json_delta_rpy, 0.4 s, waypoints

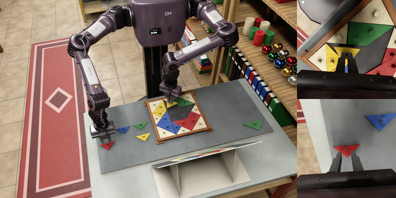R 572 -380 57, 0 0 -100, -7 100 0, 24. L 388 -9 61, 0 0 -100, 66 75 0, 6. Base. Camera 1328 -243 1153, -67 8 -74, 17 98 -5

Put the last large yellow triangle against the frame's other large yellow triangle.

{"right": {"position": {"x": -0.7, "y": 0.8, "z": -15.0}, "rotation": {"roll": -0.4, "pitch": -0.1, "yaw": -0.5}}, "left": {"position": {"x": 0.7, "y": 1.8, "z": -17.9}, "grip": 0.06}}
